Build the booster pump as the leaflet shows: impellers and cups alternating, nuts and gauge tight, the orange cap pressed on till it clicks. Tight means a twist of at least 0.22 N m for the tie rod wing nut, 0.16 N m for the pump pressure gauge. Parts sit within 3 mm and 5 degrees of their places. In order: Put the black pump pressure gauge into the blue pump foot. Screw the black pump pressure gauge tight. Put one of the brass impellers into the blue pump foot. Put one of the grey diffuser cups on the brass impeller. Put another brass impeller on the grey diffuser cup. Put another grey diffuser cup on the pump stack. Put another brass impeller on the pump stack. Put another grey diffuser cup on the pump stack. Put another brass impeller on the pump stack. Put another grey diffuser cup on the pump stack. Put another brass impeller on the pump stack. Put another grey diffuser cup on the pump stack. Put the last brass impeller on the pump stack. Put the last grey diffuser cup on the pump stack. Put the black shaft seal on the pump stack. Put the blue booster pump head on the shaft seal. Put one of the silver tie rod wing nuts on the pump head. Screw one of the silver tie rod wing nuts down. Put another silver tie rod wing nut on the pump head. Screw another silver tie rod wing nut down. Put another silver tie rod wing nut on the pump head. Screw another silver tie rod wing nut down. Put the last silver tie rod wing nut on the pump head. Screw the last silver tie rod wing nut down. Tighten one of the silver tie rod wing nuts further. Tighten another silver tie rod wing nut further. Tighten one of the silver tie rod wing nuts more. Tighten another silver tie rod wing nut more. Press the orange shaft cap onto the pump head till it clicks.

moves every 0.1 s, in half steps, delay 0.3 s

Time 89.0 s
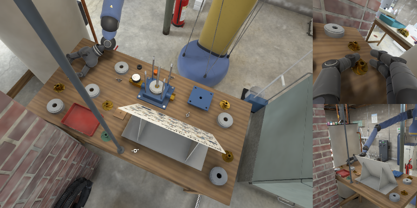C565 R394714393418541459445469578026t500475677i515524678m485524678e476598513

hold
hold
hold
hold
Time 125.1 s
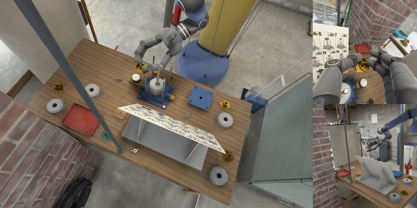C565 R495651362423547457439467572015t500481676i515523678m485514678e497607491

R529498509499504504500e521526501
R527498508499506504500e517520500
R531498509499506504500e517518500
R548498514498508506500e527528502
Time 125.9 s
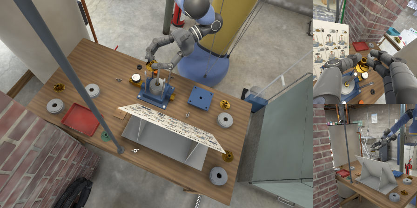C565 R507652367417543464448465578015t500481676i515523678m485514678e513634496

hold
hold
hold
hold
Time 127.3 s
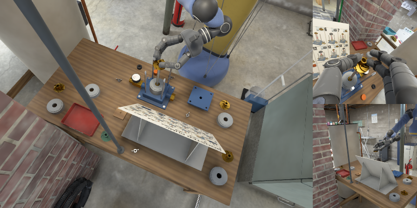C565 R513652369415541468452465581015t500481676i515523678m485514678e518639495

R502506501501500498500
R502504501
R504506501
R504506501
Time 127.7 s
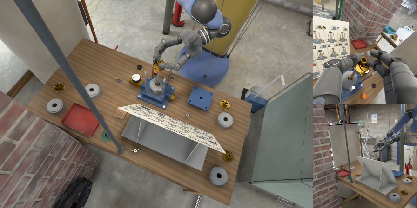C565 R513654369415542468453465581015t500481676i515523678m485514678e518639495

R504508501
R504508501
R502506501
R502506501
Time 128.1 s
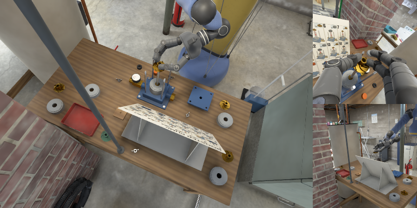C565 R513656369415542468452465581015t500481676i515523678m485514678e518639496

R504504501
R504500501
hold
hold
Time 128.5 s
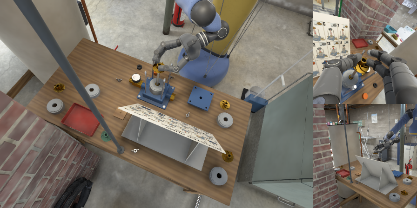C565 R512658369415542468452465581015t500480676i515523678m485514678e517639496

hold
hold
R501496503
hold
Rt500502500m500501500
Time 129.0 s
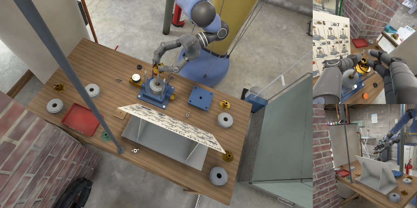C565 R513659369415542468452465581015t500480676i515523678m485514678e517639496

Rt500504500m500502501
Rt500506500
R504498501t500508500m500500501
R502504501t500509499m500498501
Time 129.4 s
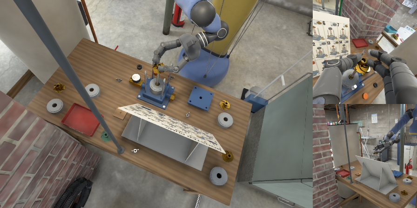C565 R512659369415542468452465581017t500480677i515523678m485515678e517639496

R502512501t500509497m500496499
R501528503
R500544504
R500558504
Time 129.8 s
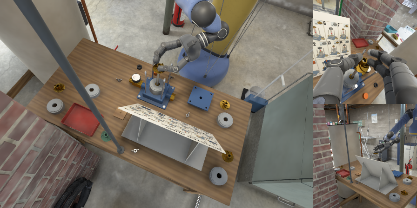C565 R513659369415542468452465581015t500483678i515523678m485518680e517638496

R501570503
R501578503
R501578503
R501570503
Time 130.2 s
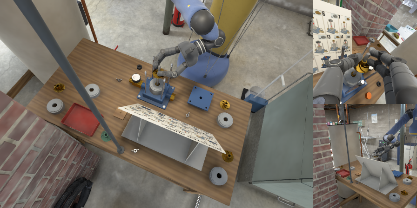C565 R513673368415542468453465581015t500483678i515523678m485517679e515635494

R500556504
R500538504
R500522504
R500510504
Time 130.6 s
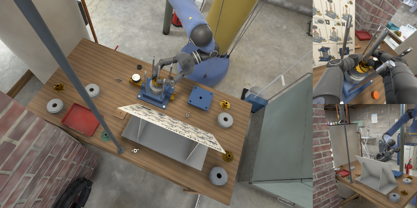C565 R513687369415541468453465581015t500483678i515523678m485517679e514631491

hold
hold
Rt500499499m500498499
R500498504t500500499m500499500
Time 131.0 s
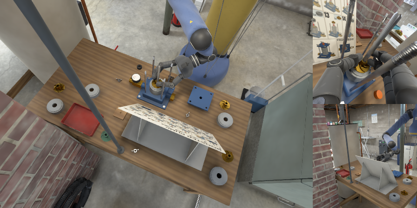C565 R513691369415542468452465581015t500483678i515523678m485517679e514629490

R501496503t500500499i500501500m500501500
Rt500499500i500503500m500503500
R504490501t500498500i500504500m500504500
R504480501t500497500i500505500m500505500
R504458501t500492499i500506500m500507499
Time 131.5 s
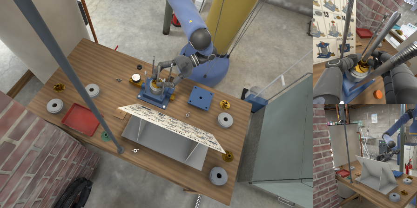C565 R513691369415542468452465581017t500480677i515523678m485517679e514630490

R504436501t500494499i500502500m500505499
R504412501t500497499i500498500
R504398501i500495500m500501500e501516513
R504396501e491504512
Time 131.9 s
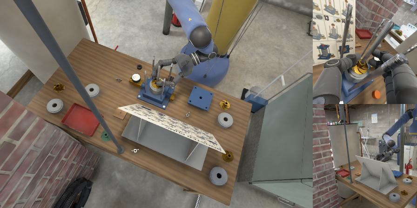C565 R512687369415543468452465581027t500476677i515529678m485523679e514631492

R504404501
R504426500
R505452498
R504478500
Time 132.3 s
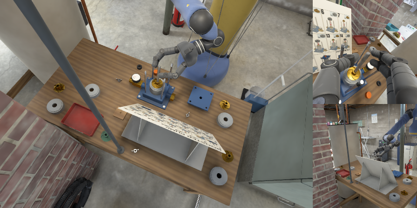C565 R512667369416543468452465581030t500473676i515526678m485526678e515637496

hold
R504496501
hold
Rt500496500i500505500m500504499
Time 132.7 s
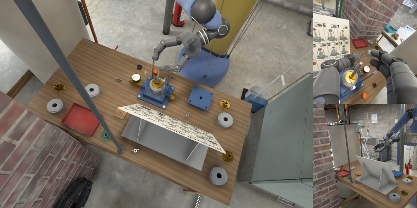C565 R512656369415543468452465581029t500473676i515525678m485526678e516638496

R504490501t500487500i500513500m500513499
R502482501t500480500i500521500m500520500
R491476501498498499500t500475500i500525500m500525500
R476474502498496499500t500474500i500527500m500527500
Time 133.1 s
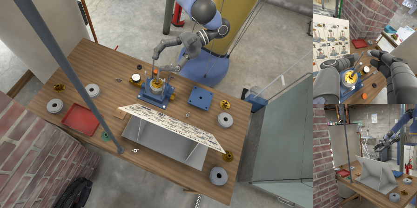C565 R512656369415542468452465581034t500471676i515527678m485528678e516638496

R454472502499494497500t500479500i500522500m500522500
R439474503498490495500
R420480502496488494500
R412490501497488492500
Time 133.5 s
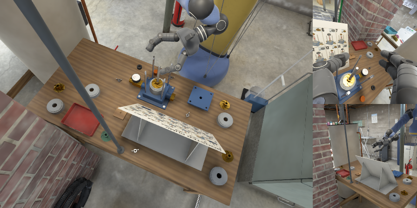C565 R508651369416543466451466580094t500440677i515558678m485558678e514637497

R416496502498488493500e388376530
R428506503498488493500e394364533
R432512504497488492500e406358533
R432522504497488492500e419360534
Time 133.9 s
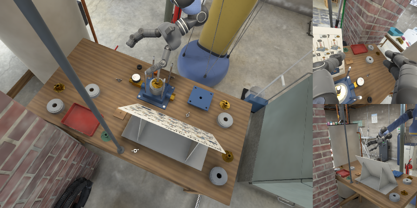C565 R490649369421545458443471577111t500432677i515566678m485566678e497623503

R432534504497486492500e434376539
R431548502497484492500e447396538
R428564503495482492500e461420536
R428572503494482493500
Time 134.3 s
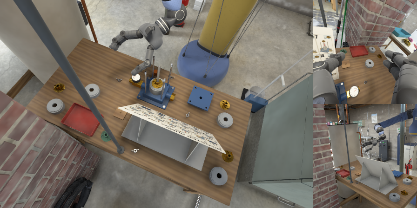C565 R474654369426546451436474572112t500432677i515567678m485567678e477595509

R428574503494482493500
R431574502493480495500e489472511
R430576504491480495500
R428576503491482495500
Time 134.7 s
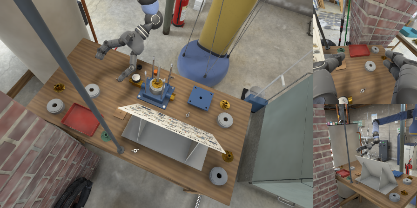C565 R458669369434547441427480566112t500432677i515567678m485567678e469578516

R428576505493484497500
R430574504492484499500
R435574503490484498500
R444564502490486498500
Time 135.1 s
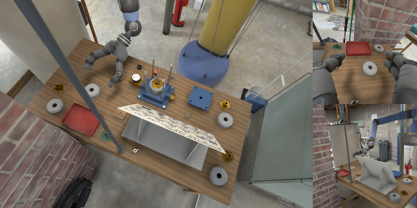C565 R441686369443546431419486557112t500432677i515567678m485567678e467576519

R456550503492488499500
R471532502496492500500
R485520501497496501500
R496510500497498501500
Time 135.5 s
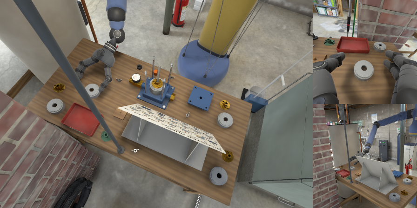C565 R427701369452542423414491549112t500432677i515567678m485567678e469585518

R502502501
hold
hold
R504504501
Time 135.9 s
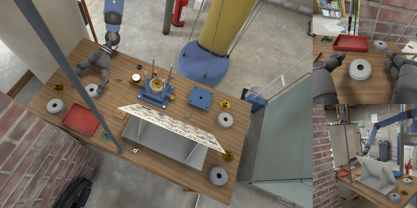C565 R423706369454541421412491547112t500432677i515567678m485567678e471591518

R504512500
R507526498
R508538497
R509544499500498500500
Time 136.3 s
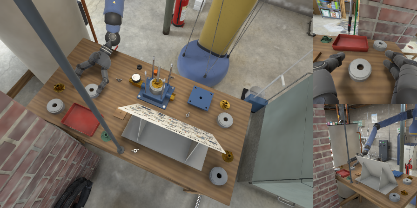C565 R423707369454541421412491547112t500432677i515567678m485567678e472592517

R507540498
R506530500
R506516500
R504504501
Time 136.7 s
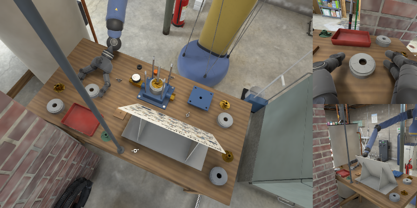C565 R424716369455541421412492546112t500432677i515567678m485567678e475598515

hold
hold
hold
hold
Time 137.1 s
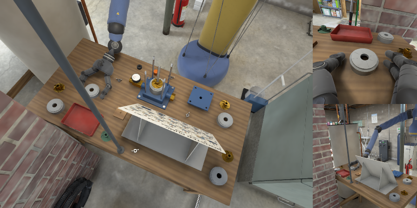C565 R425720368455541421412492546112t500432677i515567678m485567678e478603513

Rt500516500m500490500
Rt500520500m500478501
Rm500479500
Rm500480499
Rm500479497
Rt500507499m500479497
